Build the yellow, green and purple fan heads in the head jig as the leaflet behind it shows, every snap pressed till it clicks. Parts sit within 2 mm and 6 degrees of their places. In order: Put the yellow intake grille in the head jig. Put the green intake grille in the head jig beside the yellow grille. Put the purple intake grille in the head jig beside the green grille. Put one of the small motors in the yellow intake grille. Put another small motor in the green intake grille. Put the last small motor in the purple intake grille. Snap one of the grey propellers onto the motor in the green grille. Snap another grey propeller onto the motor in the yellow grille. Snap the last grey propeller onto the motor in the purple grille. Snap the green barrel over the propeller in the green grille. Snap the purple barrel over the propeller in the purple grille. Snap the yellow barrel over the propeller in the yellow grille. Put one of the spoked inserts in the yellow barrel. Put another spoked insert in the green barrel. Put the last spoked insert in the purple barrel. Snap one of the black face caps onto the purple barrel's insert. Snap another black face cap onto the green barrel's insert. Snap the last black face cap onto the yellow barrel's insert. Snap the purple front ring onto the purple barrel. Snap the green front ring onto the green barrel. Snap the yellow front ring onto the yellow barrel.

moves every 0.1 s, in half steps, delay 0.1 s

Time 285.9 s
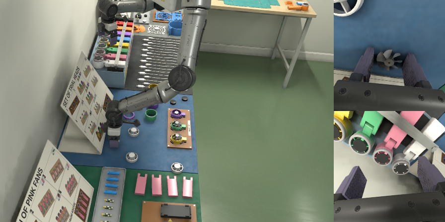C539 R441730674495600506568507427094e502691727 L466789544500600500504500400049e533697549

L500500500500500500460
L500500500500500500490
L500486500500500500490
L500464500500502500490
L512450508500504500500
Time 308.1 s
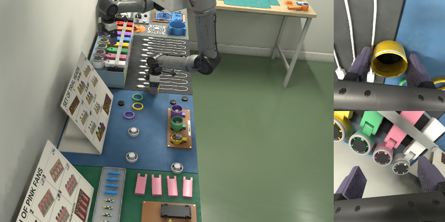C539 R441730674495600506568507427094e502691727 L507786646500600500499500400058e564705600

L500500500500500500460
L500500500500500500490
L500496500500500500490
L500476500500500500490
L503454497
L509434478e529492470
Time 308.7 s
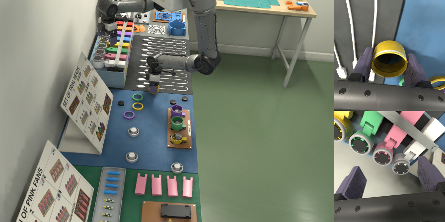C539 R440730674495600506568507427094e502691727 L507784646500600500499500400055e565705600

L514426454
L522448424
L531478405
L533496393
L533500393
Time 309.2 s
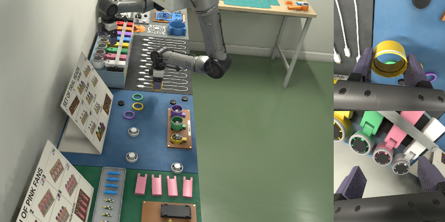C539 R441730674495600506568507427094e502691727 L512770632500600500499500400055e576701586

L533500393e534464413
L533500393e532460413
L533500393e529456419
L535500394e528452423
L535500394e525450426
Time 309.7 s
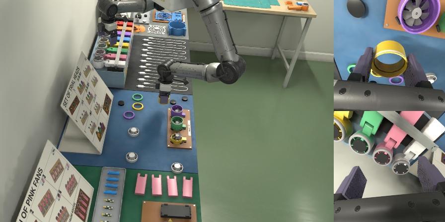C539 R441730674495600505568507427094e502691727 L521769603500600500499500400055e585691564

L533502393e521448431
L535500394e519446434
L535500394
L535500394
L532502397
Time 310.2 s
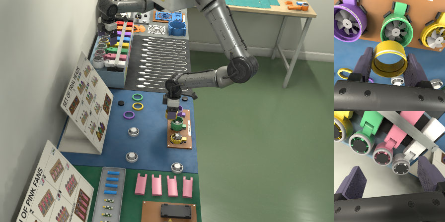C539 R441730674495600506568507427094e502691727 L530770574500600500499500400055e591677545

L528508408
L524514425
L514522457
L505526486
L499518501
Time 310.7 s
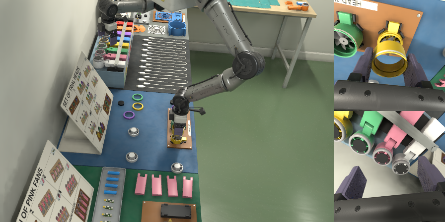C539 R441730674495600505568507427094e502691727 L537772553500600500499500400055e592668536

hold
L501500499
hold
L501502501
L501508501
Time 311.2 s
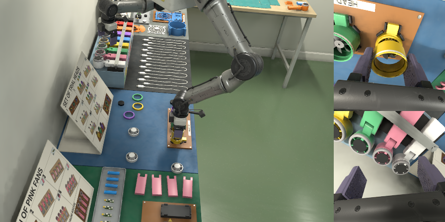C539 R441730674495600506568507427094e502691727 L537775553500600500499500400055e591669537

L500516500
L500520500
L500522500
L500516500
L500512500
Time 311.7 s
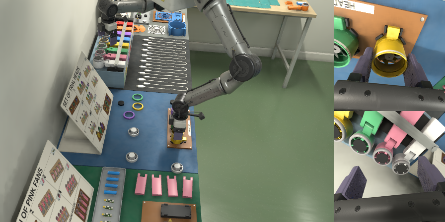C539 R441730674495600506568507427094e502691727 L537779553500600500499500400055e590672539

L500510500
L500510500
L500514500
L500516500
L500518500
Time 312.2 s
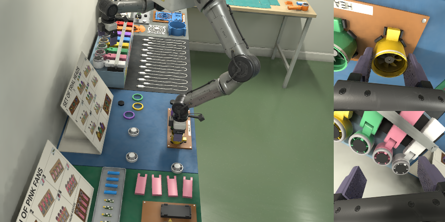C539 R441730674495600505568507427094e502691727 L537781553500600500499500400055e589673540

L501516501
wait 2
L501508501
L501502501500500500510
L501502501500500500509
hold
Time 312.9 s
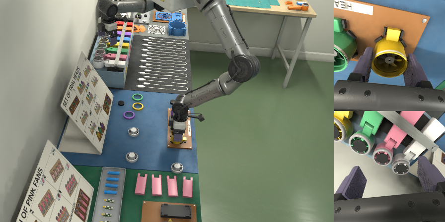C539 R441730674495600506568507427094e502691727 L537781553500600500499500400055e589673540

L500500500
hold
hold
L500498500
L500480500
L497462497
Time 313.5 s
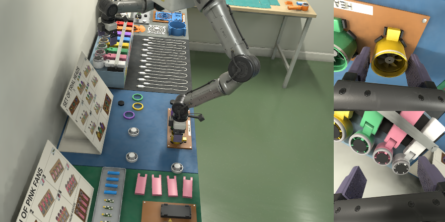C539 R441730674495600506568507427094e502691727 L537781553500600500499500400064e589673540

L472456480
L442464462500498500475
L420480451
L413492447
L412498446
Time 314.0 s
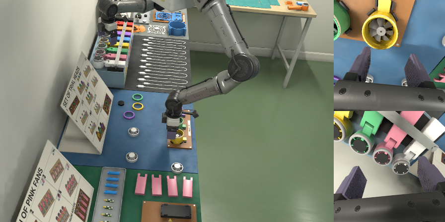C539 R440730674495600506568507427094e502691727 L527772546500600500500500400058e586671535

L412500443
L413500444
L413500447
L412504446e426522488
L416510447
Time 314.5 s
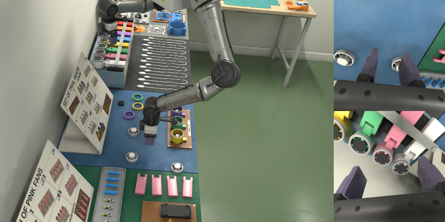C539 R441730674495600506568507427094e502691727 L503772531500600500500500400039e570678532

L432524456
L454540470
L475540486
L491528495
L501514499
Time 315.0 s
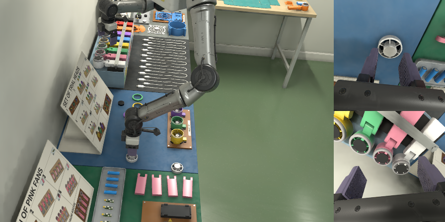C539 R440730674495600506568508427094e502691727 L487779521500600500500500400039e552685533

L501506499
hold
hold
L500506500
L500514500
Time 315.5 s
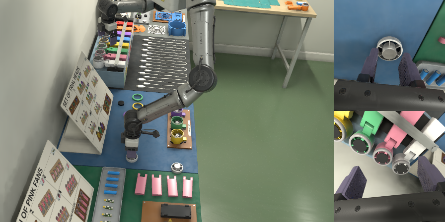C539 R441730674495600506568507427094e502691727 L487781521500600500500500400039e551686533

L499518501
L500516500
L501514499
L500512500
hold
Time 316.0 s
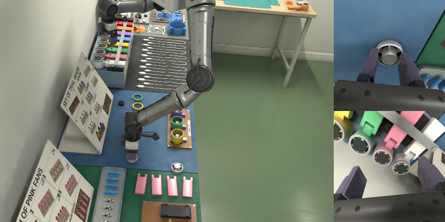C539 R441730674495600506568507427094e502691727 L487785521500600500500500400039e549687535

hold
L501500499500500500461
hold
hold
hold
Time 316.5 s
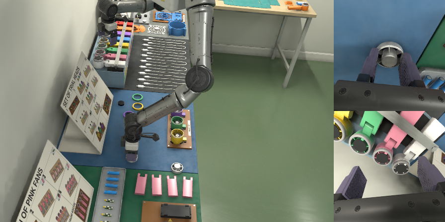C539 R441730674495600506568507427094e502691727 L487786521500600500500500400039e549688535

hold
hold
hold
hold
L500496500
L500480500500498500500
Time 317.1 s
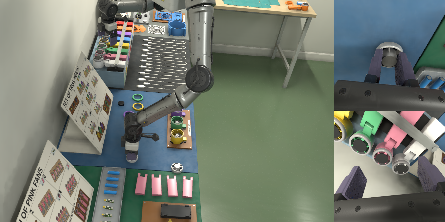C539 R441730674495600506568507427094e502691727 L487786521500600500500500400025e549688535

L501458501500494500500
L513436509500490500500
L529424518500490500500
L556444533500488500500
L577472549503488500500
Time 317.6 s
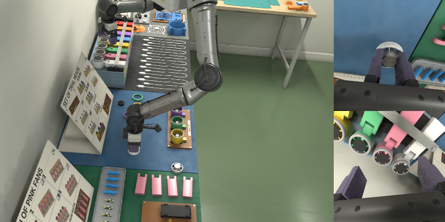C539 R440730674495600505568507427094e502691727 L490773523500600499506499400025e558682531

L588492557503488500500
L588498557500488500500
L587500556500488500500
L587500556500488500500
L588500554500488500500
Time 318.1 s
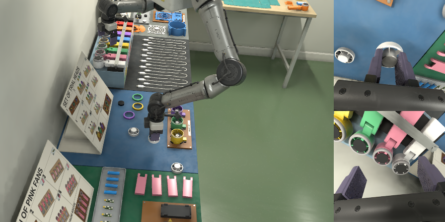C539 R441730674495600505568507427094e502691727 L512769537500600500517500402025e579675533

L586502554501490499500
L577504549501490499500
L565506541500488500500
L544508528500490500500
L525510517500492500500
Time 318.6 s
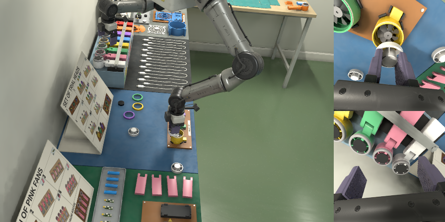C539 R441730674495600506568507427094e502691727 L534769550500600500528500404025e592668537

L510508506
hold
hold
hold
L500504500500498500500
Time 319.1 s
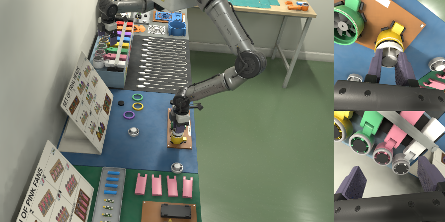C539 R441730674495600506568507427094e502691727 L537771553500600500531500405025e594668539

L499510499
L497514500
L500514500
L500512500
L500510500
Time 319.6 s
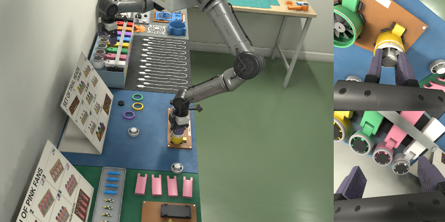C539 R441730674495600506568507427094e502691727 L537774553500600500532500405025e593670540

hold
L500502500
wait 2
L500502500500500500510
L500502500500500500508e495498493
hold
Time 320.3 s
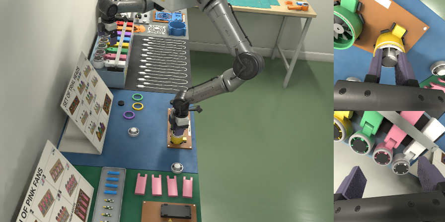C539 R441730674495600506568507427094e502691727 L537775553500600500532500405025e593670540

hold
hold
hold
L500488497500502500500
L499468489500506500500
